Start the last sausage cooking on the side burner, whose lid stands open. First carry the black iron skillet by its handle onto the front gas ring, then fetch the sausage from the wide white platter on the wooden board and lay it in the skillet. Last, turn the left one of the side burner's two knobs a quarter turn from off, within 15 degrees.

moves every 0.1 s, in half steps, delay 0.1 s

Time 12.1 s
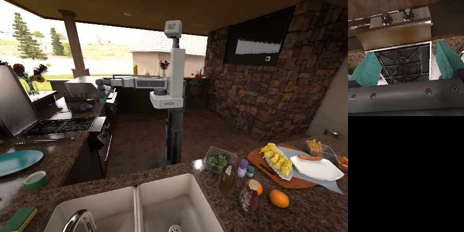C523 R324601567500600500530500405094e349552571

hold
B505500500
B516500500
B531500500
B546500500
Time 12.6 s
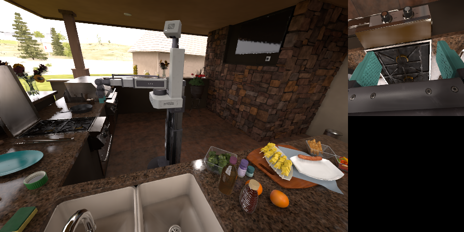C523 R321600566500600500530500405094e347552570

B555500500
B559500501
B557500501
B551500500
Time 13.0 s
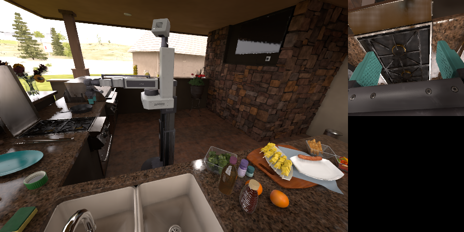C523 R299601559500600500530500405094e326552564

B540500500
B525500500
hold
hold
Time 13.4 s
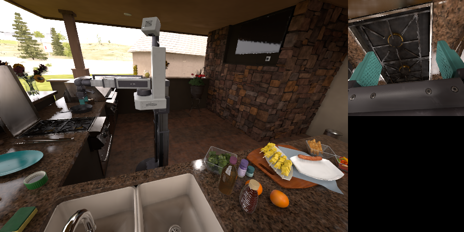C523 R284601554500600500530500405094e310552558

hold
hold
hold
hold
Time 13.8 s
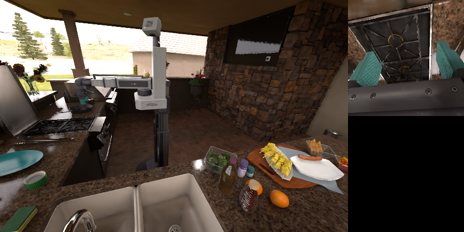C523 R285601554500600500530500405094e310552558

hold
R481500515505500507491
R456500531512500516500
R429496550519498524500
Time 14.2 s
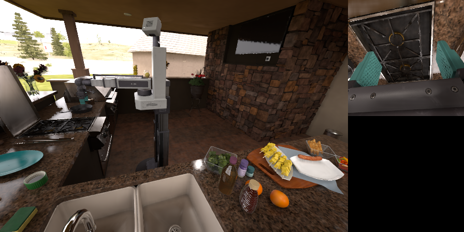C523 R282601557496600503530504405090e308552559

R414492562523496529500
R404486571528496531500
R402480574530494532500
R405474574532494533500
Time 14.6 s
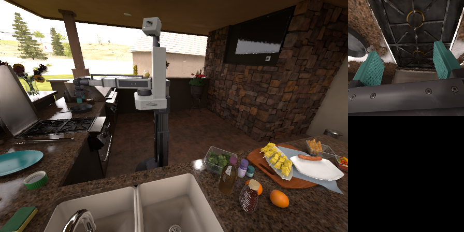C523 R267599567479596517530522407085e303552562

R408470573532492533500
R408464573533490532500
R410460569534488530500
R414456567535486528500
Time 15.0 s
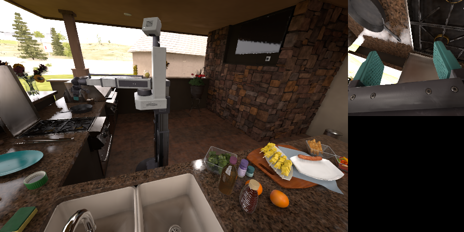C523 R247593582457583535528549417085e293552567

R416452566535486528500
R420450563536486526500
R420448559536484526500
R423446554537482525500
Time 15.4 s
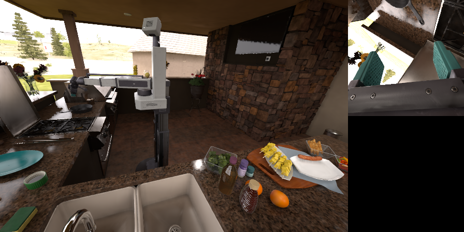C523 R233585593442568545525568431085e287552571

R427446551536482522500
R429444546537482520500
R430444544537480520500
R432444541538480518500
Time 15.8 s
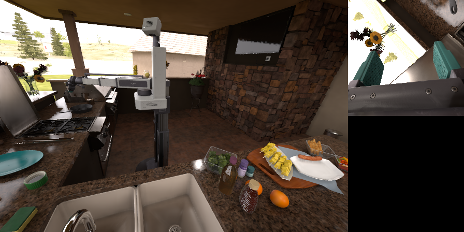C523 R219575602428548551522585452085e280552576

R434446537539478517500
R438448530538478514500
R440450527538478514500
R442452523537478511500
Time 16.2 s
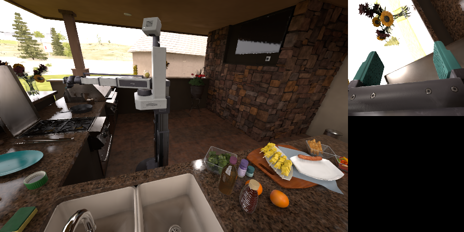C523 R206566609417528549518595476085e272552583

R444456519538476509500
R447460519537476507500
R450464516537476507500
R460472510531480506500
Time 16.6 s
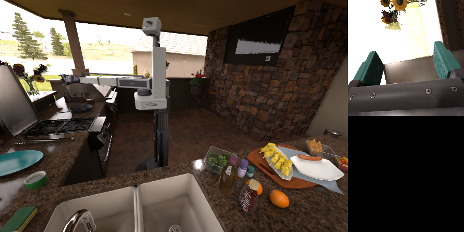C523 R196558612409512541515599503085e266552589

R469480506523484504500
R482488504515492501500
R492494502506496501500
hold
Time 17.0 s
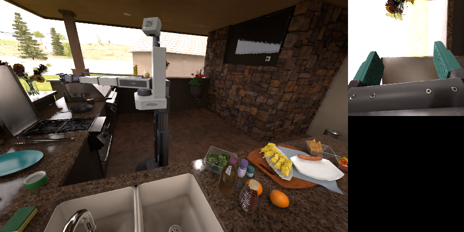C523 R190555613406506534512598518085e261552594

hold
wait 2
R500502500
R500506500e500506500
R500514500e500514500
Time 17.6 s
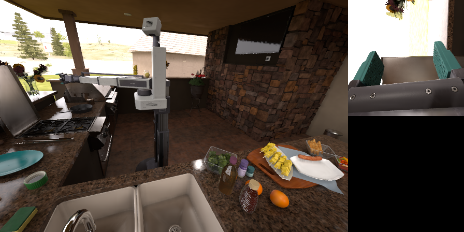C523 R190555613406505533512598518085e261552595

R500524500e500524500
R500532500e501532498
R500538500e500538500
R500544500e500544500
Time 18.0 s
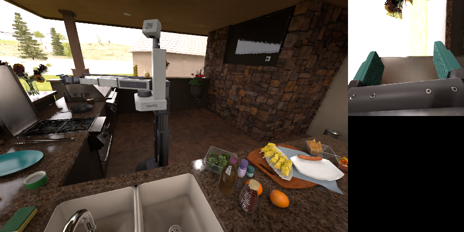C523 R190559613406505533512598518085e261558595

R500552500e500548500
R500560500e500550500
R500562500e500550500
R500560500e500550500
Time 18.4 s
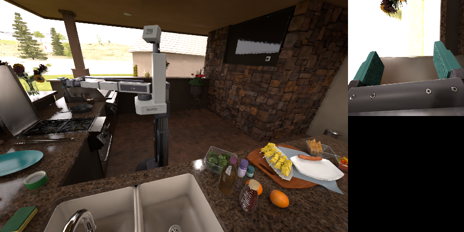C523 R190568613406506533512598517085e261565595

R500558500e500550500
R500558500e500550500
R500556500e500550500
R500556500e500550500
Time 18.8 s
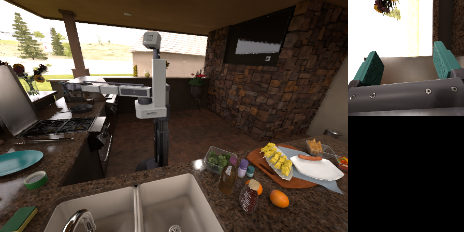C523 R190580613406507533513598517085e261577595

R500558500e500550500
R500558500e500550500
R500558500e500550500
R500554500e500550500
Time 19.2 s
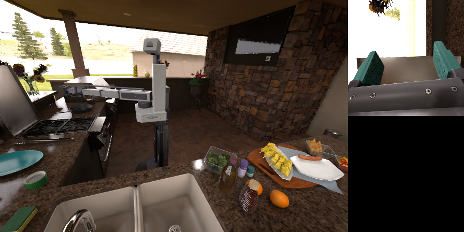C523 R190588613406507533513598517085e261585595

R500556500e501550498
R500556500e500550500
R500558500e500550500
R500558500e500550500
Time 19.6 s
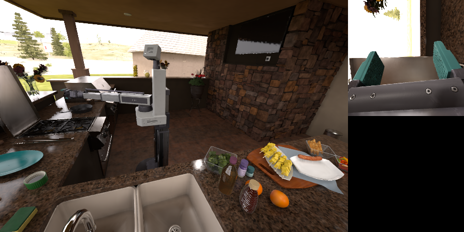C523 R190600613406507533513598517085e261597595

R500558500e500550500
R500554500e501550498
R500554500e501550498
R500558500e500550500
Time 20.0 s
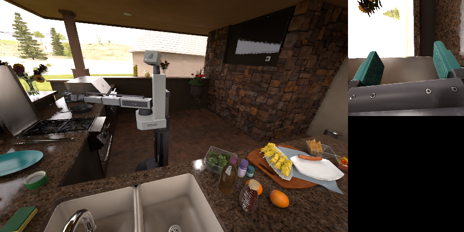C523 R190609613406507533513598517085e261607595

R500558500e500550500
R500556500e500550500
R500558500e500550500
R500556500e501550498
